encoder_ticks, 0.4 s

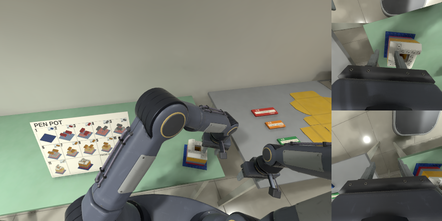R joints 7 10 -19 135 -30 30 -3, 278 -324 114, 0 0 -100, -5 100 0, 66. L joints -51 62 -3 80 -13 55 54, 384 -174 118, 0 1 -100, 7 100 1, 44. Torso joints 506. Base. Camera 50 6 758, 67 7 -74, 10 -99 0
2126,2163,1827,3580,1707,2390,2014,66,1471,2754,2013,2957,1898,2670,2666,44,506,0,0,2048

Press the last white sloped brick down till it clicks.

2125,2163,1827,3581,1705,2390,2016,66,1475,2730,2016,2971,1900,2673,2659,66,506,0,0,2048
